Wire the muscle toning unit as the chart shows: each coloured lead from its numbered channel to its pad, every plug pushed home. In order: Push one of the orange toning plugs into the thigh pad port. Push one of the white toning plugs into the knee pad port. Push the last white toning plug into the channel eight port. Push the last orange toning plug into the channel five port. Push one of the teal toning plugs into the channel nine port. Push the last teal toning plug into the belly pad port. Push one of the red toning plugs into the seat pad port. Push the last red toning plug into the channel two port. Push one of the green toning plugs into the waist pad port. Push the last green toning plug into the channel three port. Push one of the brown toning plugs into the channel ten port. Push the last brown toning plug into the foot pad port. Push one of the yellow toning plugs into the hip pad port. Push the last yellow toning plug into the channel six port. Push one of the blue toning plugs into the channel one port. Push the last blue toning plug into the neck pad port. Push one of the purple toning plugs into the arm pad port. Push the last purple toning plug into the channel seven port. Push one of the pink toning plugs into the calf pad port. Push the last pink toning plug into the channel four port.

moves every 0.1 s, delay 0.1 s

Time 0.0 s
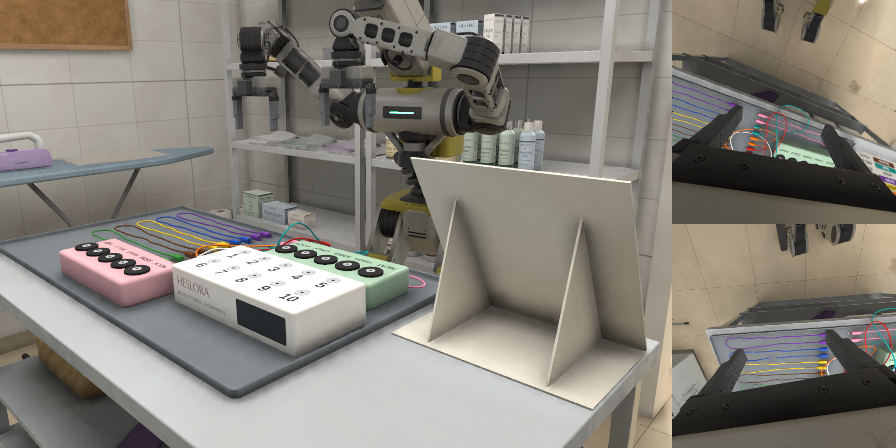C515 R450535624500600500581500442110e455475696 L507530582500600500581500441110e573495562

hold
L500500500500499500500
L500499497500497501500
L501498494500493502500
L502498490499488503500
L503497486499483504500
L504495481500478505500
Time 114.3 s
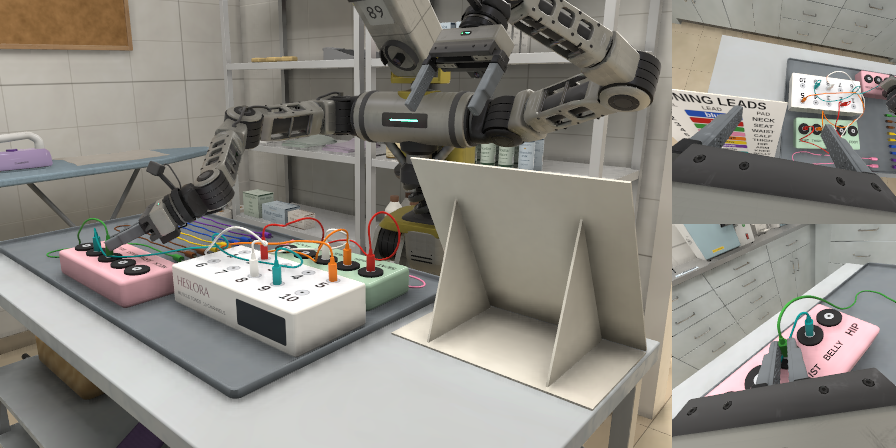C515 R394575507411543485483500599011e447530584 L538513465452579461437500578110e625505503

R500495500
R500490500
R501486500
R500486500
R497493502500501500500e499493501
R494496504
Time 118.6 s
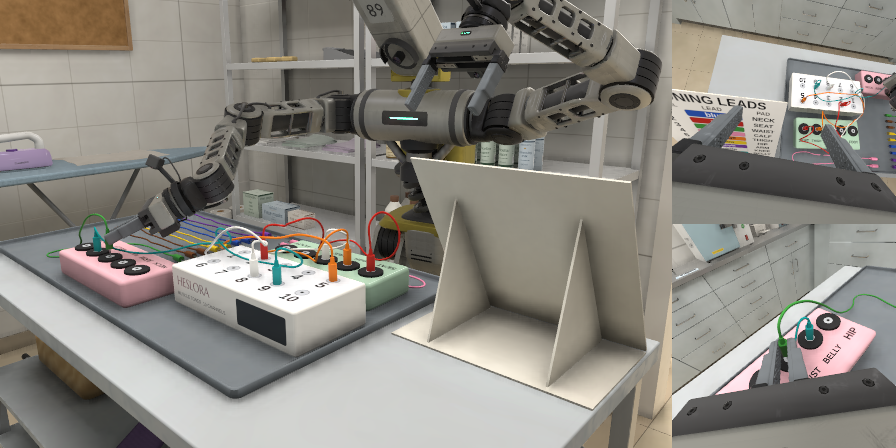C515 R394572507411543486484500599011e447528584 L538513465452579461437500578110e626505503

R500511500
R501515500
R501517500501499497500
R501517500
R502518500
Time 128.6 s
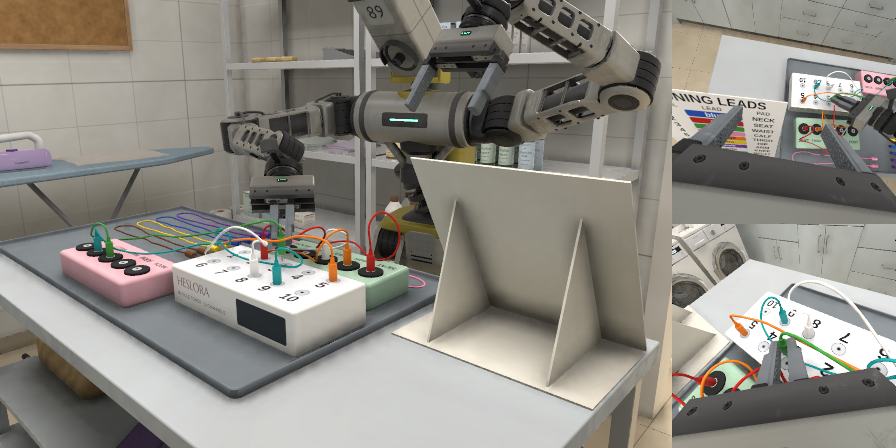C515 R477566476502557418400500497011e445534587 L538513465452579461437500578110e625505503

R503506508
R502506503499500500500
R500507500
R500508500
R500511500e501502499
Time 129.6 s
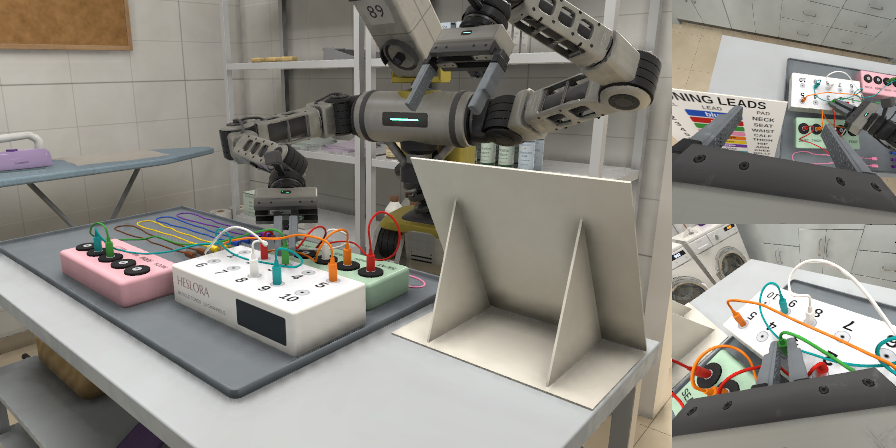C515 R478571479502554416400500497011e444538589 L538513466452579461437500578110e625505503

R499509502503500500500
R500502501502500500500
R501499500501500500500
R501497500
hold
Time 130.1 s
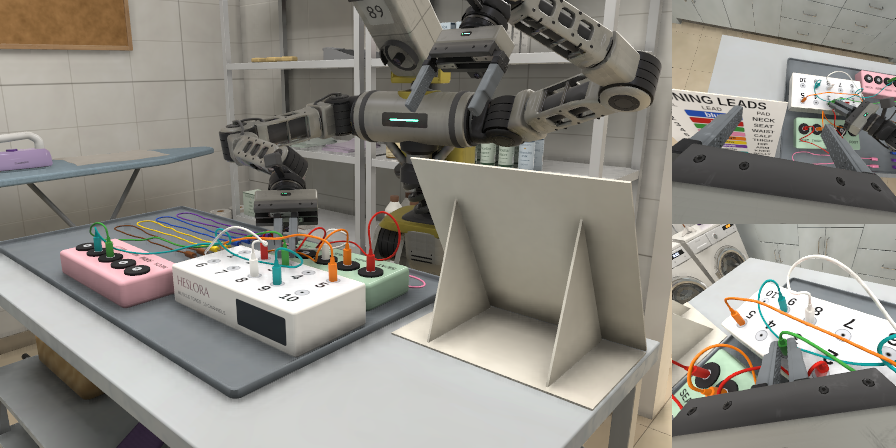C515 R478572479502555416400500498011e444539589 L538514465452579461437500578110e625505503

hold
R499504501501500500500
R499511502502500500500
R498514503
hold
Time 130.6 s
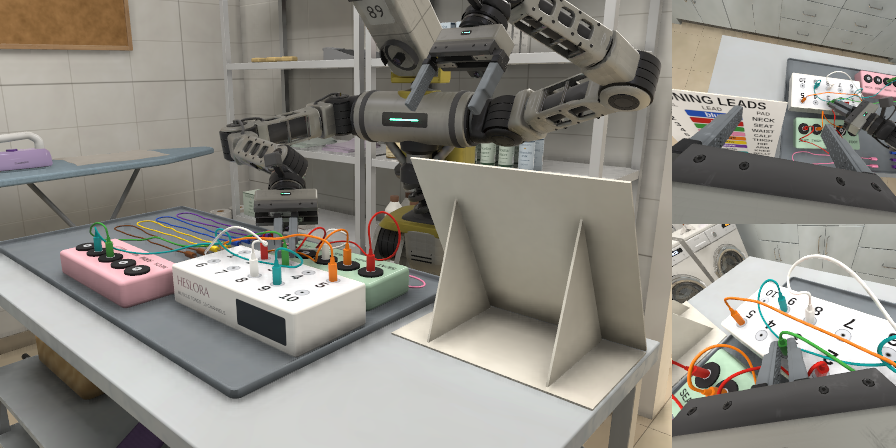C515 R478572479502555416400500497011e444538589 L538513466452579461437500578110e625505503

R499509502
R500503501502500500510
R501501500501500500500
R500500500
hold
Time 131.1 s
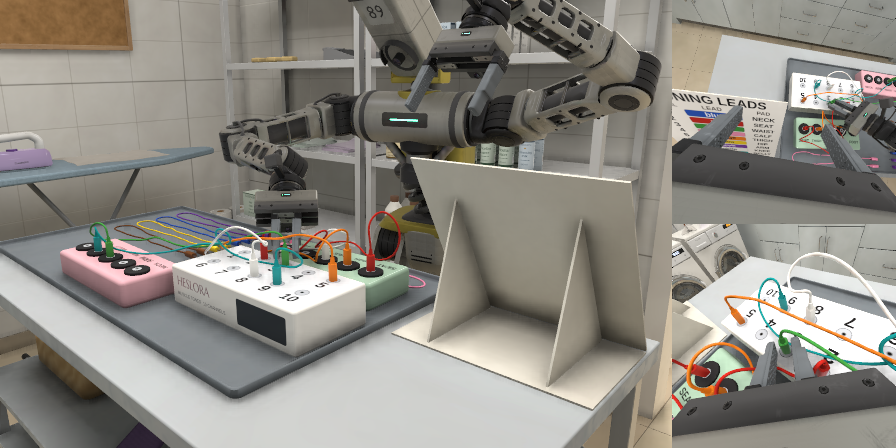C515 R478573479503555416400500497021e444539590 L538514465452579461437500578110e625505503

R499500501
R499494508
R499487515500501500500
R497478519503507500500e493484507
R496472518507514500495e497476500
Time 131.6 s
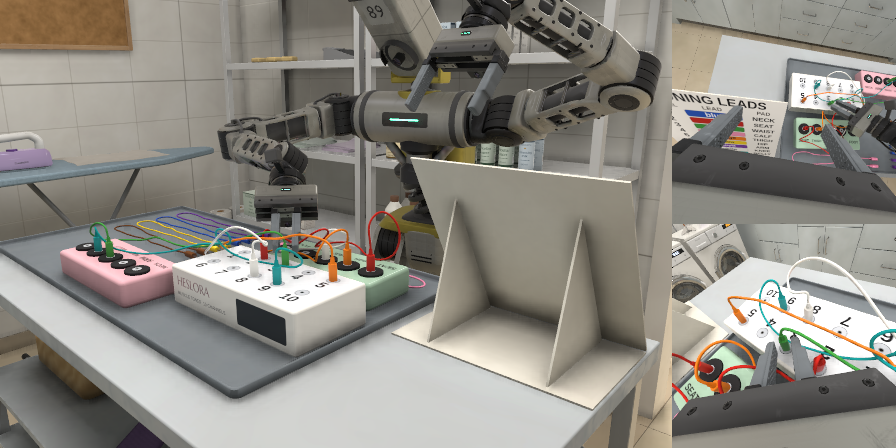C515 R478571481502555417400500497021e442538592 L538513465452579461437500578110e625505503

R493468516510520499500
R489468514512524497500
R484475517513527496500
R480483522513527495500
R478490525513527494500
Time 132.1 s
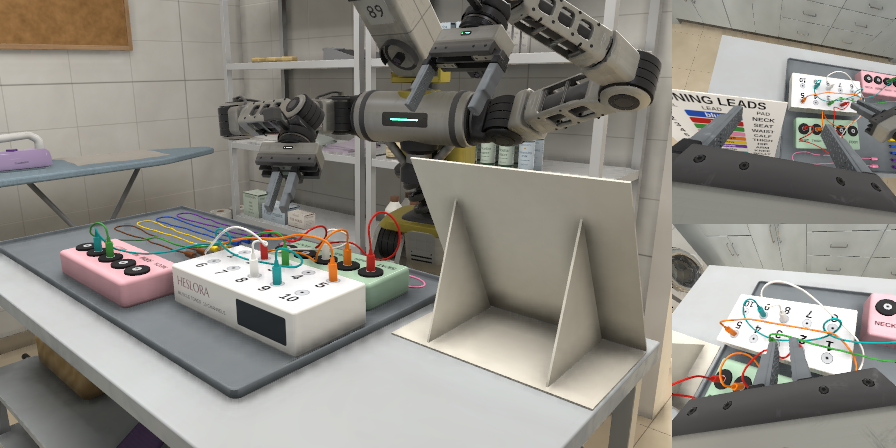C515 R473555491476569432406501534016e444525587 L538513465452579461437500578110e625505503

R476492526512527492500
R475495528511527491500
R473497529510527491500
R472499530509527490500
R472500530508527489500
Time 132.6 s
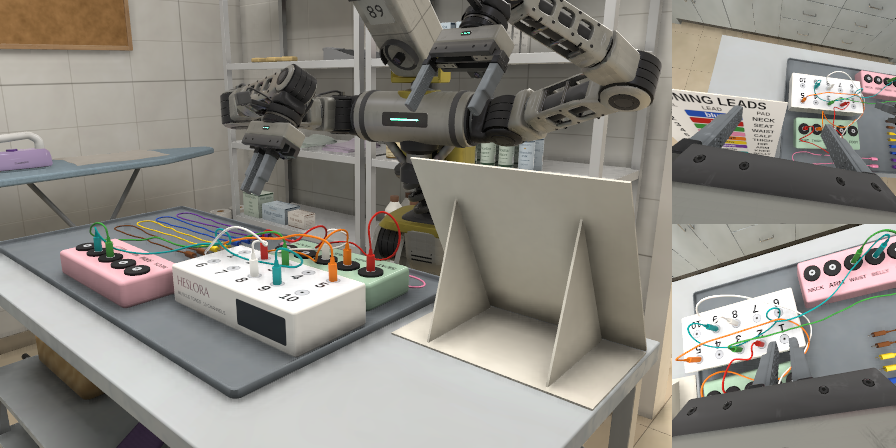C515 R460551505461585464433501574016e446519586 L538513465452579461437500578110e625505503

R472501531507527488500e493491512
R472501531506527488500e492483516
R472499531504527488500e491483519
R472500530503527487500e491486521
R473502530501527487500e489495523
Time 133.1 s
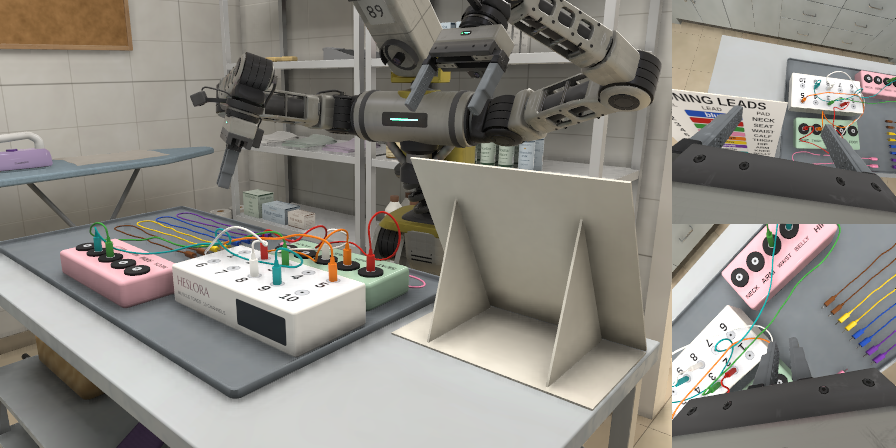C515 R444551521470595493477500597016e442514593 L538513465452579461437500578110e625505503

R474503529500527487500e488503524
R474504529499526487500
R474506528498526487500
R476511526496526487500
R478516524495527488500
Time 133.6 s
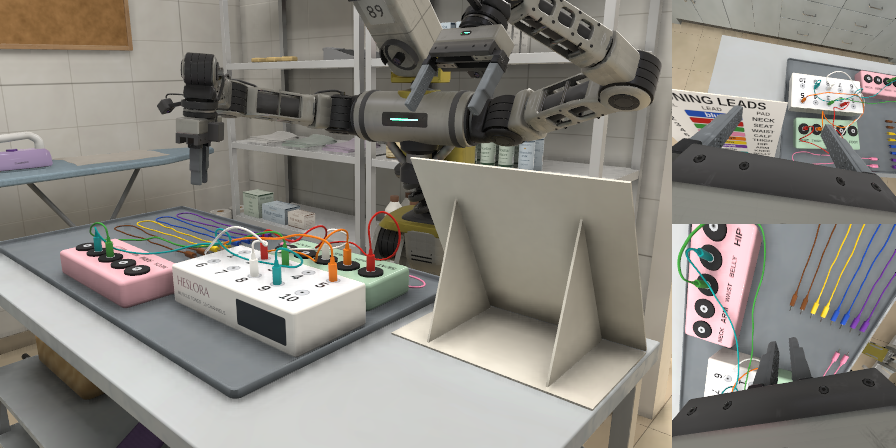C515 R430553537493600502526500597016e435515606 L538513465452579461437500578110e625505503

R481523520494527489500
R485528516493525489500
R491526510494520492500
R495519505495514495500
R499510501497507498500
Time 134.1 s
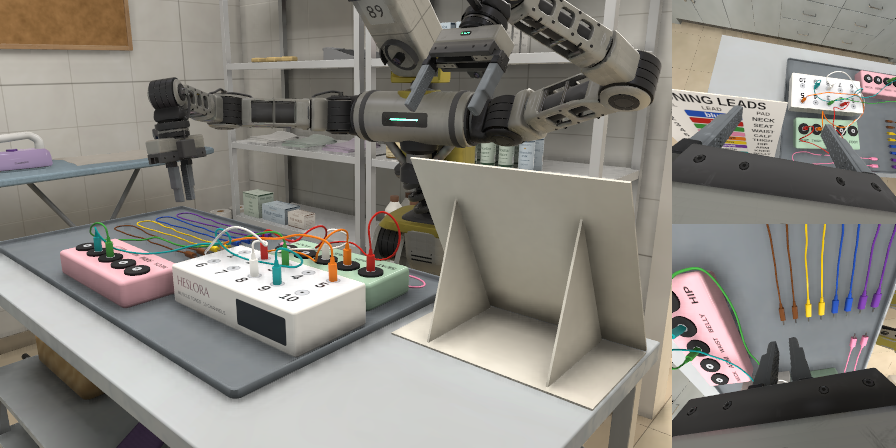C515 R421564546512599490566500575016e430523621 L538513466452579461437500578110e625505503

hold
hold
hold
R500513500495500494500
R500527500489500489500
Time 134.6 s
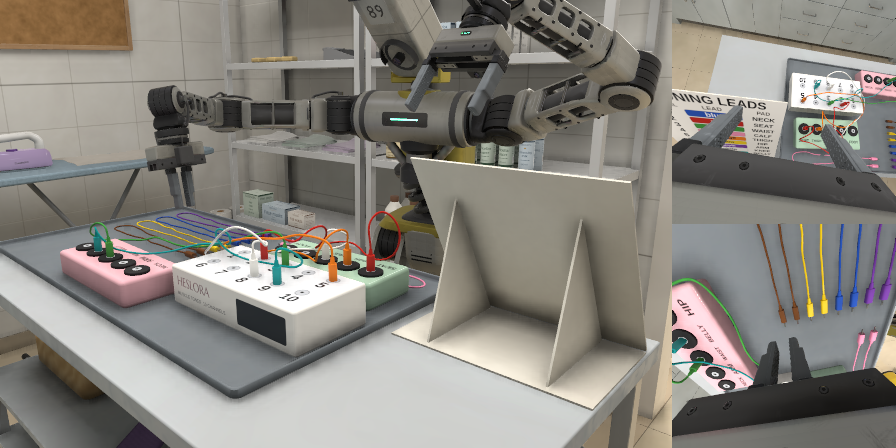C515 R420567547513598486571500571016e430525623 L538513465452579461437500578110e625505503

R499534501486500487500
R500533500486500487500
R500532500486500487500
R500532500487500488500
R499527501492500492500
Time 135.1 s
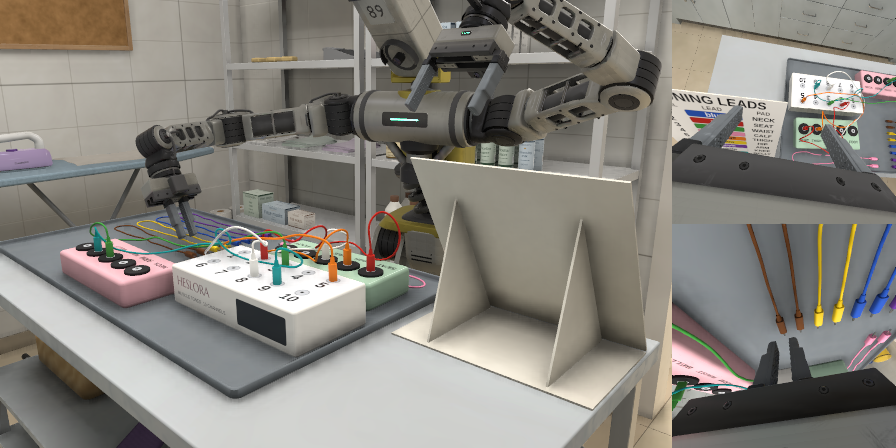C515 R421585547537586463571500571016e430535632 L538513465452579461437500578110e625505503

R500521500
R501513499
R500507500
R500503500
R500501500500500500484
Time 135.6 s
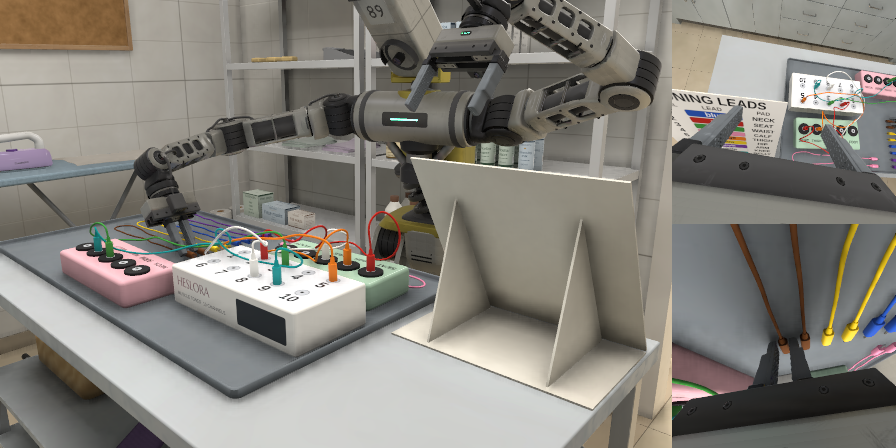C515 R420593547541582460571500571016e431540633 L538513465452579461437500578110e625505503

hold
hold
hold
R500499500
R500492500502499502500
R501482499504498504500
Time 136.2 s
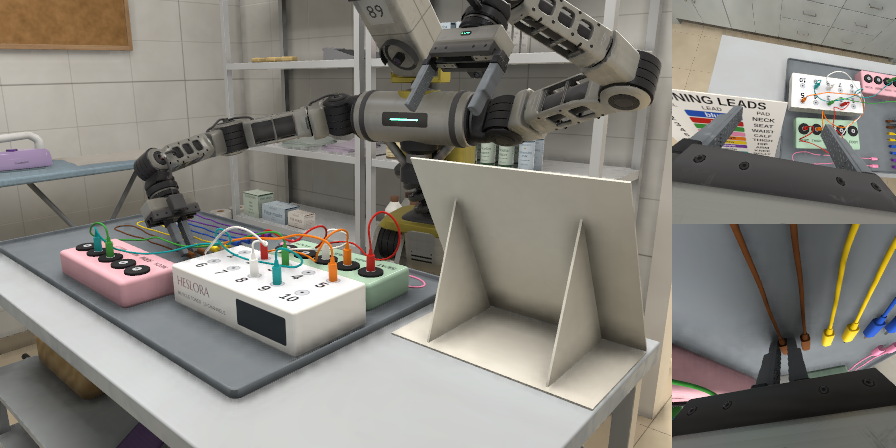C515 R420593547541582460571500571011e431541633 L538513465452579461437500578110e625505503

R505468493509494510500
R507456488515490516500
R509447484517487520500
R510446483517486521500e505461456 Le500501500
R513452479515485521500
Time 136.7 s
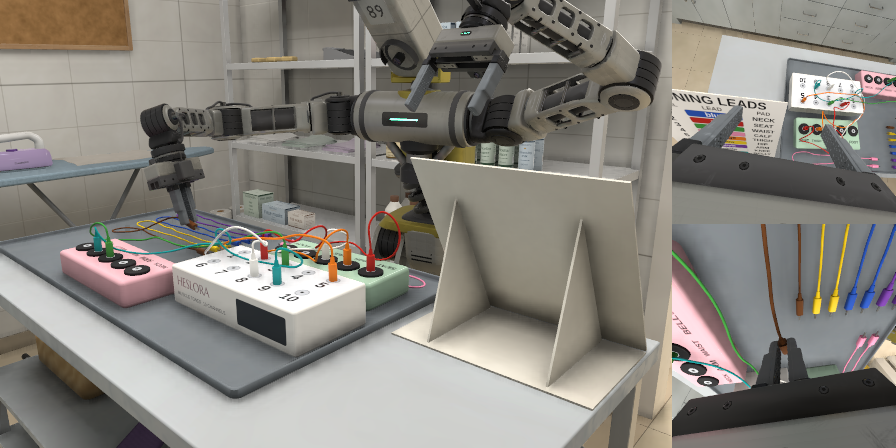C515 R424572541522596484558500581011e430530622 L538513465452579461437500578110e625505503

R516460473513483521500
R520470468511481521500
R523476465509480521500
R524482461506479520500
R526486458505479520500
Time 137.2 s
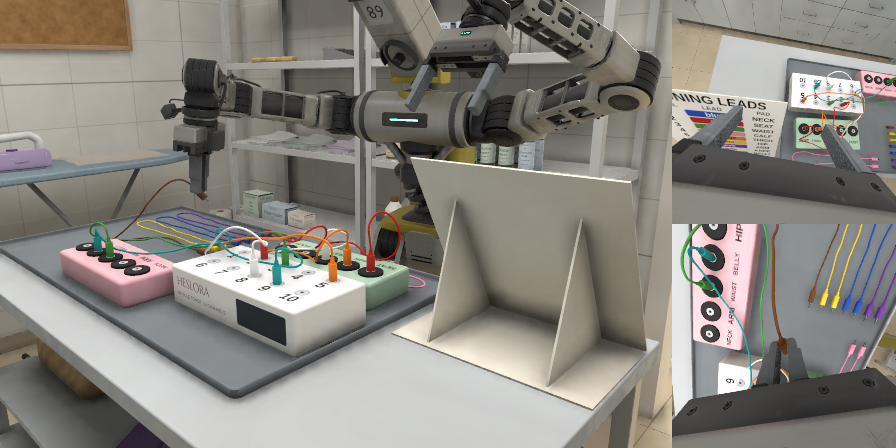C515 R434554526485599505529500596011e440514597 L538513465452579461437500578110e625505503

R528492454503478519500
R530497452501476518500
R530499450499475517500
R530500450498474516500
R531500449497474514500
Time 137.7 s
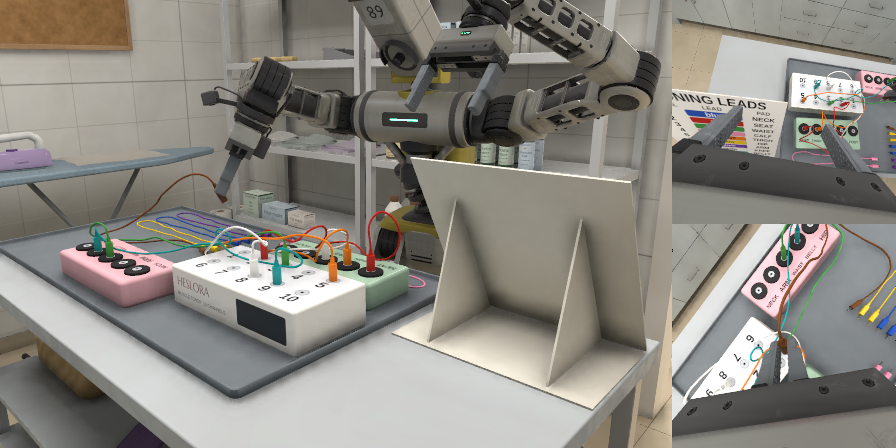C515 R448551504455589496491500600011e458509576 L538513465452579461437500578110e625505503

R531501449495473513500
R531501449494472511500
R530501450494472510500
R530501450493472508500
R530502450493471507500
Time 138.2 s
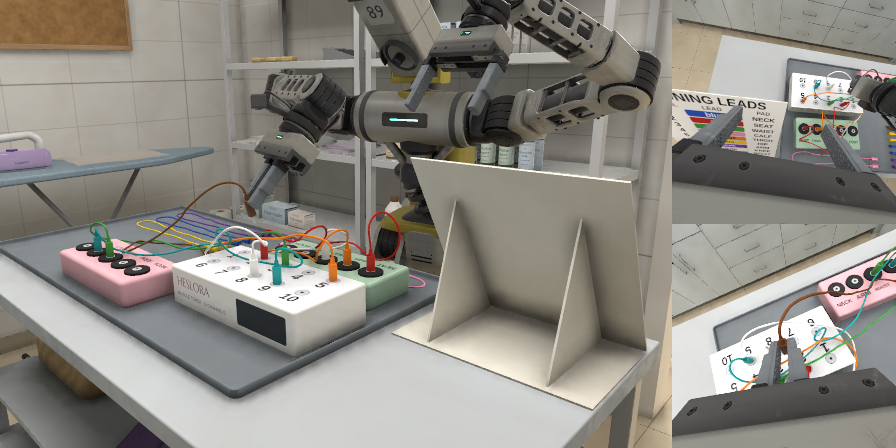C515 R466551475446574461441499581011e473511566 L538513465452579461437500578110e625505503

R529504452493471506500
R528505453492471505500
R527508456492471503500
R523512461493471502500
R515522474494472501500
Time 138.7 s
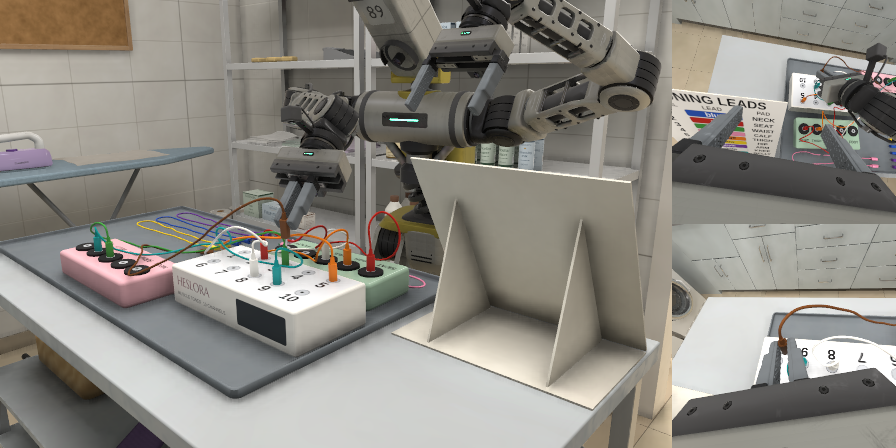C515 R482553451469563429408499540011e483518561 L538513465452579461437500578110e625505503

R506529487494475501500
R500528496496484500500
R498523500498492499500
R500513500
hold
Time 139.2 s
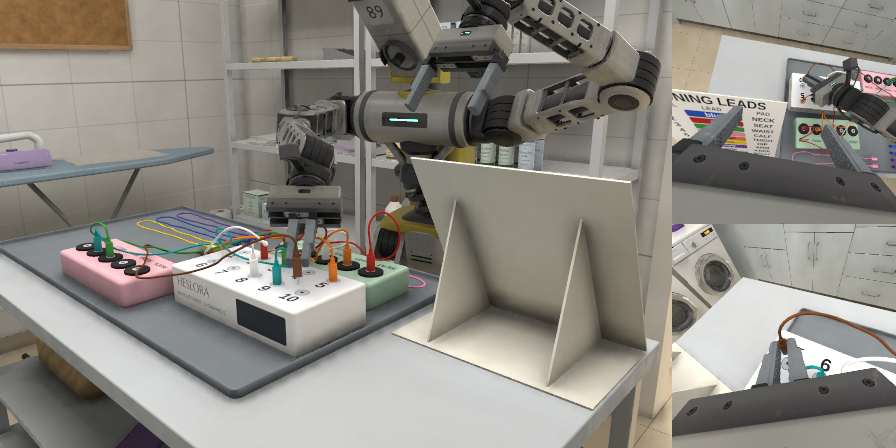C515 R485566446492558419400500510011e479529562 L538513465452579461437500578110e625505503

hold
hold
hold
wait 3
R502503505499500500500
R505506509498500500500
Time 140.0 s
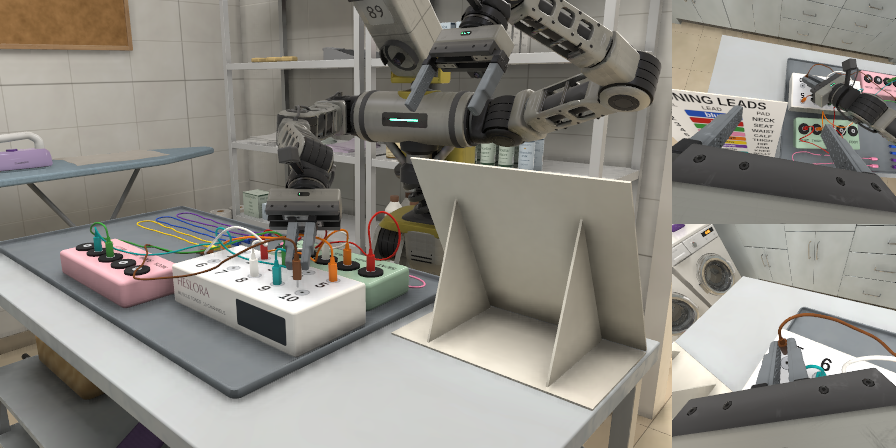C515 R485566446492558419401500510011e479529562 L538513465452579461437500578110e625505503

R504506508
R502506503
R501507500
R501509500
R500511500
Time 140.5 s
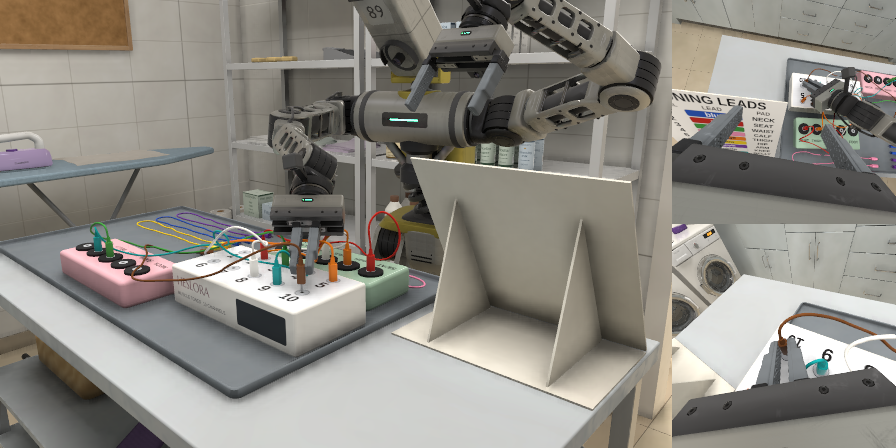C515 R487569449492556418401500510011e475530564 L538513465452579461437500578110e625505503

R500514501501500500500
R500516501503501500500
R499516501
R499517502504501499500
hold
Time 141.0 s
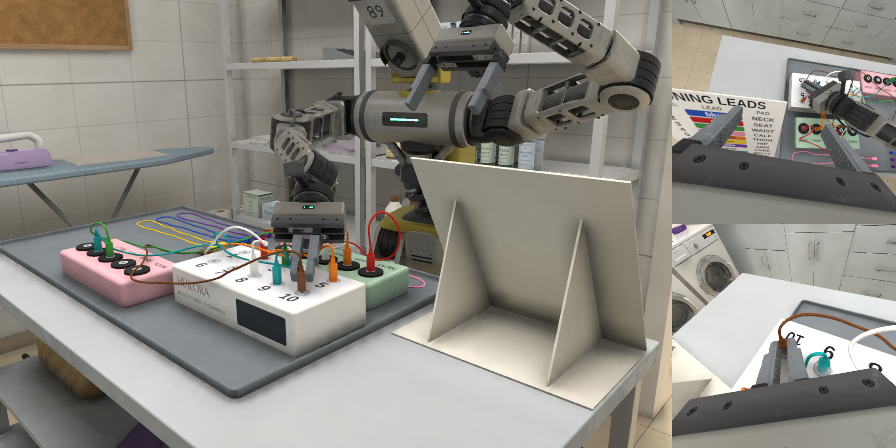C515 R487572449491556417401500510011e476532563 L538513466452579461437500578110e625505503

R500508502503500500500
R500502501501500500500
R500499501
R500497501
hold
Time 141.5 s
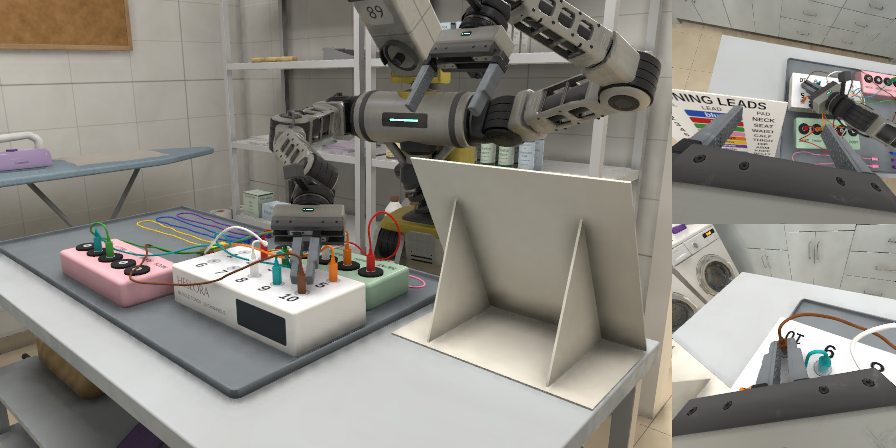C515 R487572448492556417401500510011e475532564 L538514465452579461437500578110e625505503

hold
R500504501501500500500
R499510501502500500500
R499512502
R499513503
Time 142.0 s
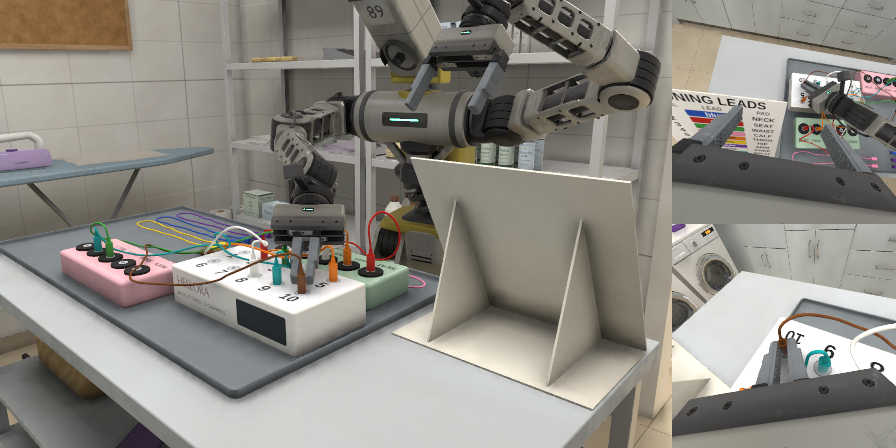C515 R487573448492556418401500510011e476532563 L538513466452579461437500578110e625505503

R500508502
R500503501501500500510
R500502501
R500501500
R501499500
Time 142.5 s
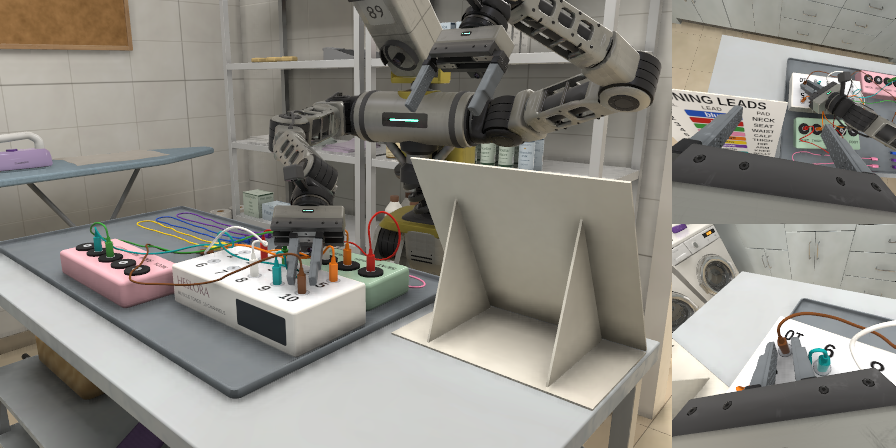C515 R486573449492556417401500510021e475532564 L538514465452579461437500578110e625505503

R501498501
R501494507
R501487515501501500500
R499475520504504500500e481476509 Le500500500
R495465522507508499500e487468508
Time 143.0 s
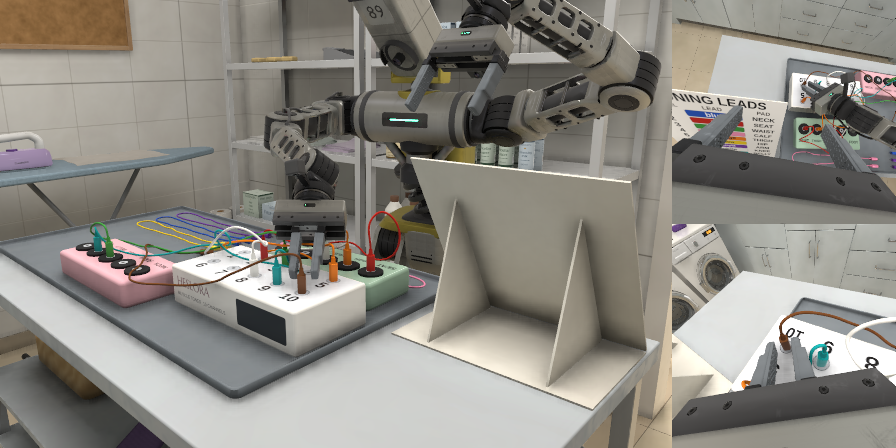C515 R487570452491556418401500510021e471530565 L538513465452579461437500578110e625505503

R491463524510512498500
R485467528513515496500
R479476535514516495500
R475486541514516495500
R473492545514516494500
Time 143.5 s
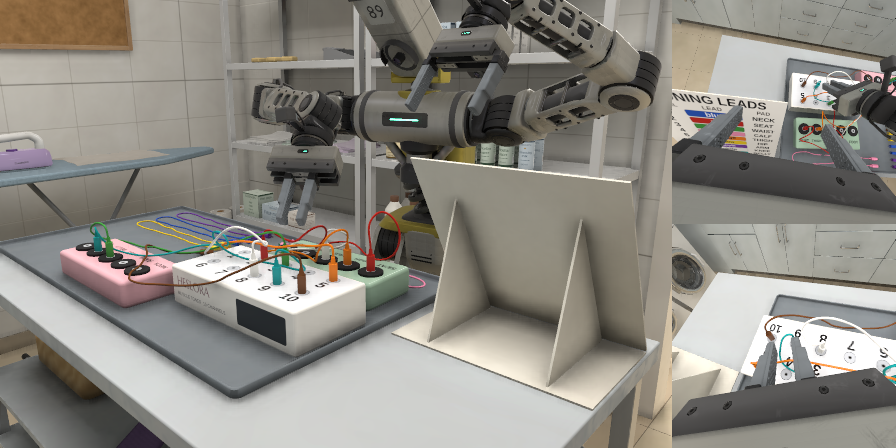C515 R481554466478571433405501532021e466515570 L538513465452579461437500578110e625505503

R472495547514517493500
R471497548514517492500
R470499549513517492500
R469500550512516491500
R470501551512516490500
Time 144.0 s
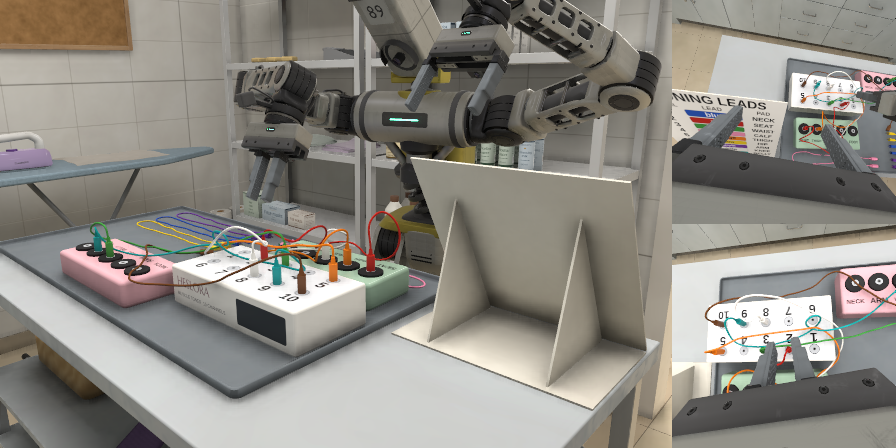C515 R465551490471587460419500558021e455509579 L538513465452579461437500578110e625505503

R470501550511517489500
R470501550511517489500
R470501550510516488500
R470501550509516488500e481500532
R470502549508517487500
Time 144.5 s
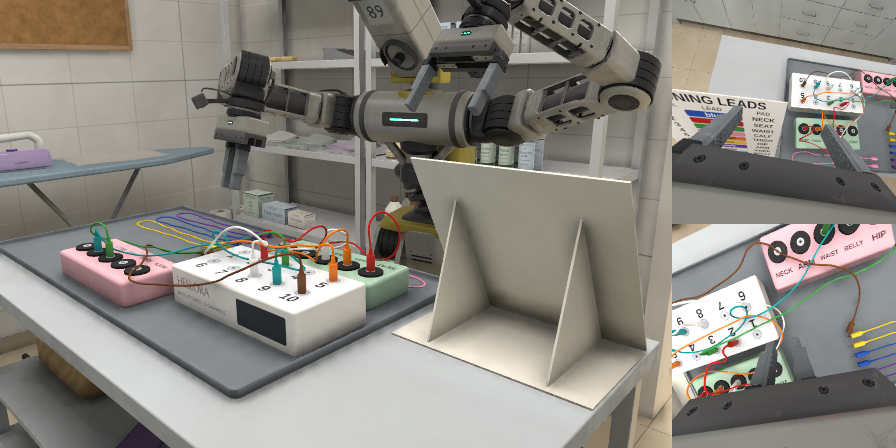C515 R449551516481597485440500580021e443509594 L538513465452579461437500578110e625505503

R471503548508517487500
R472507547507516487500
R473511544506516486500
R477523538505516486500
R481533530504516487500
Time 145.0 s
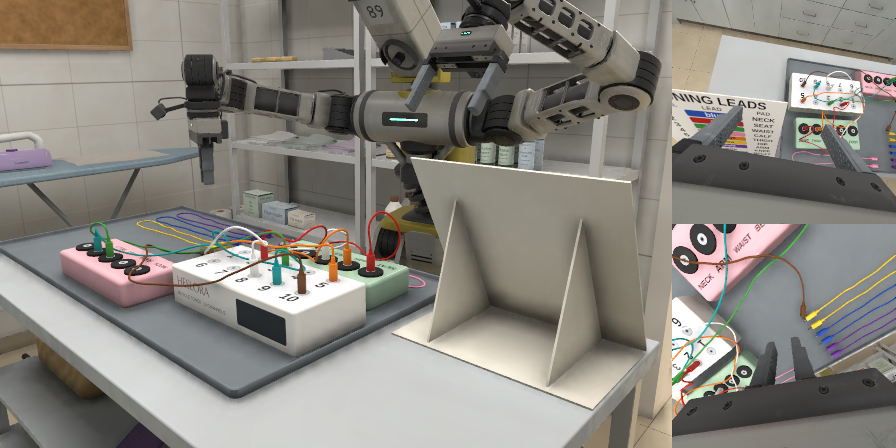C515 R435553539499600499463500593021e434512612 L538513465452579461437500578110e625505503

R488532520503512490500
R494524510501508493500
R498513503501504496500
hold
R500500500500500500500
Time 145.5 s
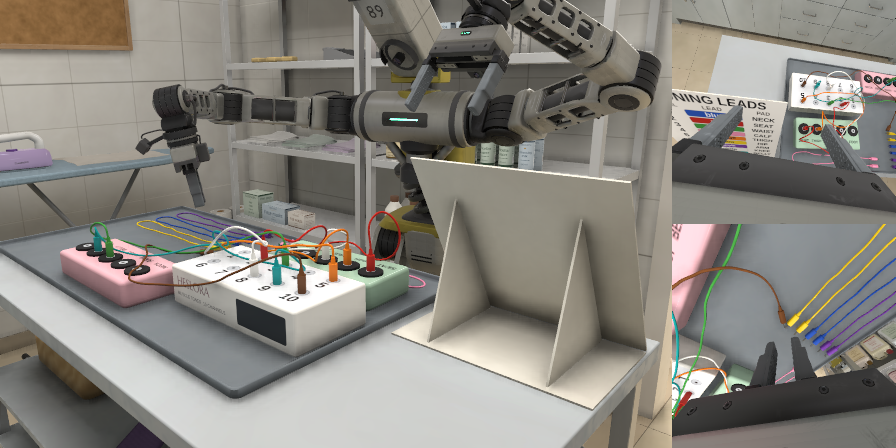C515 R428567550519598503485500599021e431520619 L538513465452579461437500578110e625505503

hold
hold
hold
R501510500501500494500
R501520500501500488500
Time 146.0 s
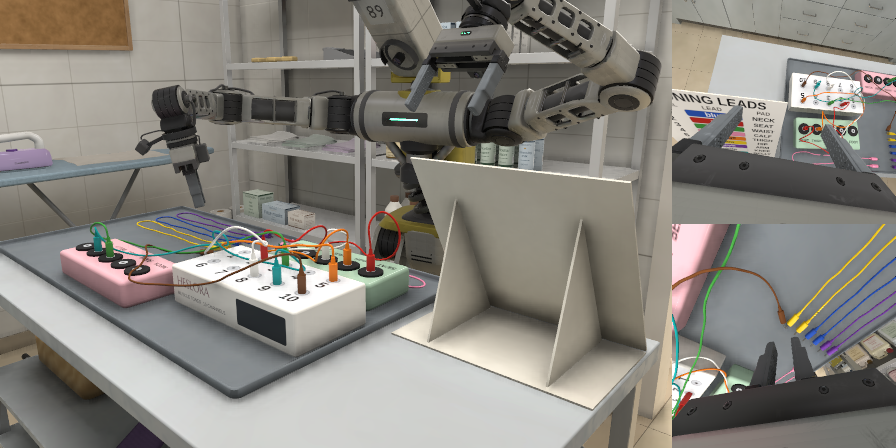C515 R428567550520598503485500599021e431520619 L538513465452579461437500578110e625505503

R500526500502500485500
R500525500502500485500
R501524500502500485500
R501524499502500485500
R500525500502500485500
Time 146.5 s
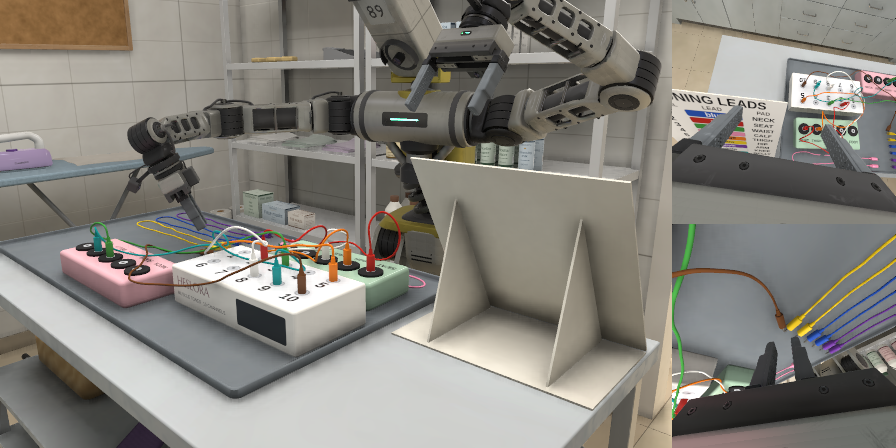C515 R428580550546589507485500599021e432528613 L538513465452579461437500578110e625505503

R500525500502500486500
R501522500501500491500
R501519500
R500513500
R499507500
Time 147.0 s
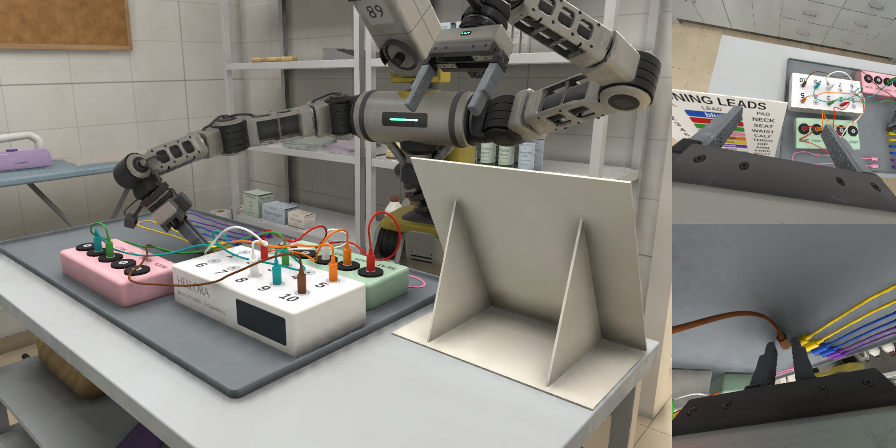C515 R428592550560579509485500599021e436536604 L538513465452579461437500578110e625505503

R499503500
R500501500500500501479
hold
hold
hold
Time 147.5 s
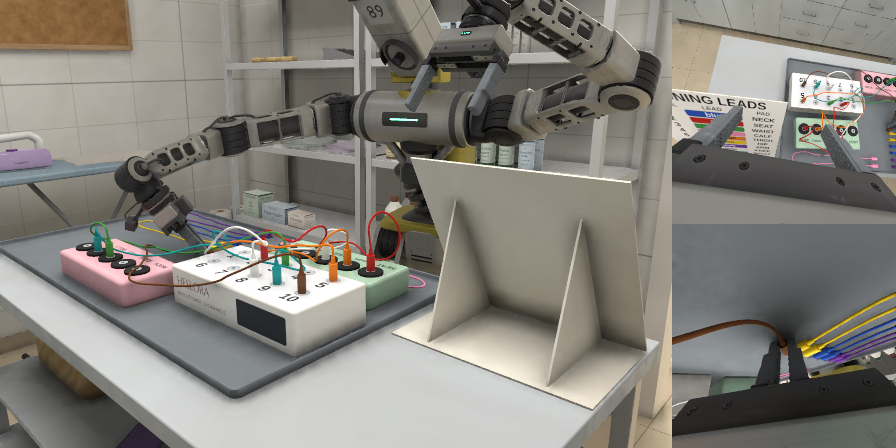C515 R428593550559580509485500599011e436537604 L538513465452579461437500578110e625505503

R500498500
R500492500500499502500
R501483499499498505500
R505469495498495513500
R510456492496492520500
R514448490495490524500
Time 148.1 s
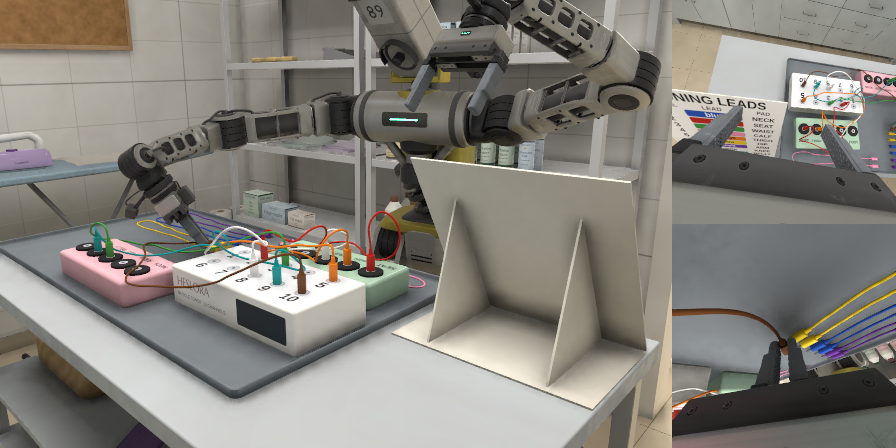C515 R429586550551585510481500598011e434532608 L538513465452579461437500578110e625505503

R516446488494489525500e499464510
R520452484492489525500e502466503
R525461480491489525500
R530470476491489524500
R533476473490489524500
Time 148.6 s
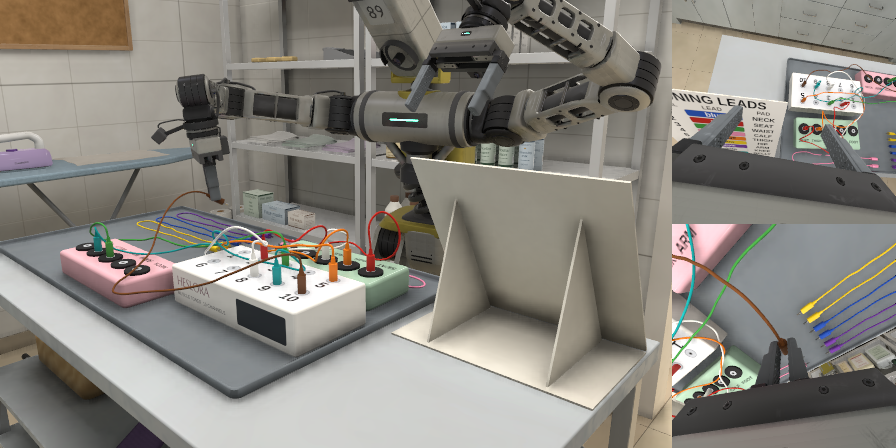C515 R439560542506600502463500593011e433515613 L538513465452579461437500578110e625505503

R535483471488489524500
R537490470487488523500
R539497468486489522500
R540504467485489522500
R538511469484489522500
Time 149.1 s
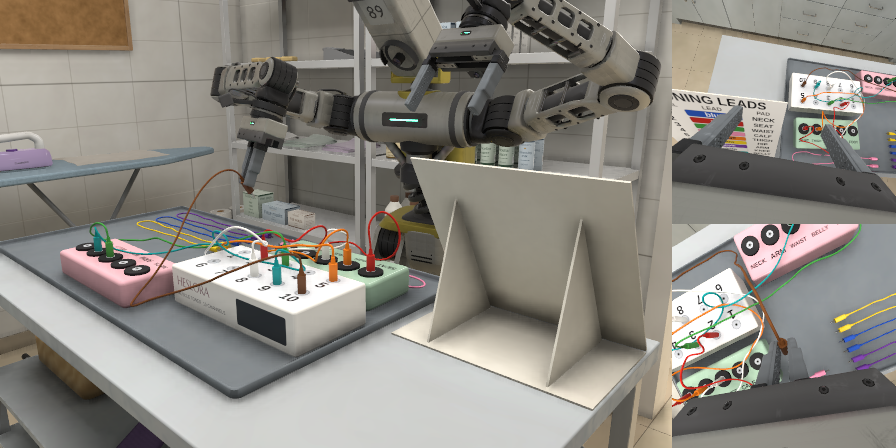C515 R458552527466591477444500583012e439506601 L538513465452579461437500578110e625505503

R533518473484489521500e519500469
R521526482484489519500
R510532491485490517500
R504530498489493511500
R502523500494497505500
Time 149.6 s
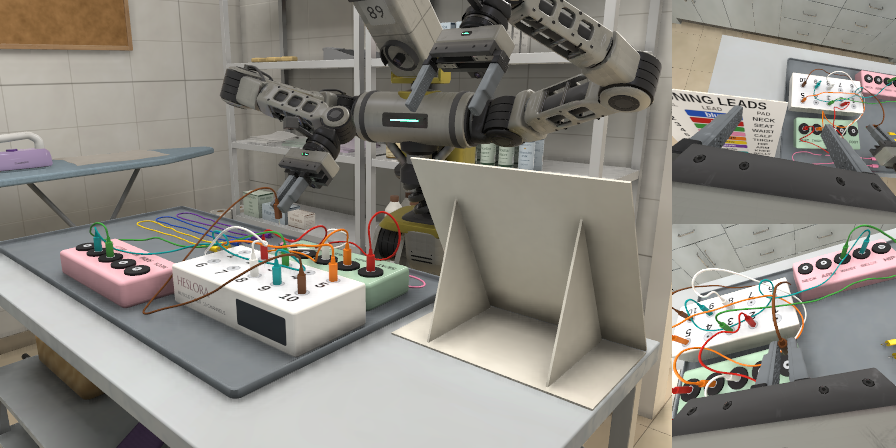C515 R472563516445563445429500571012e447509588 L538513465452579461437500578110e625505503

R500512500
hold
hold
R500500500
hold
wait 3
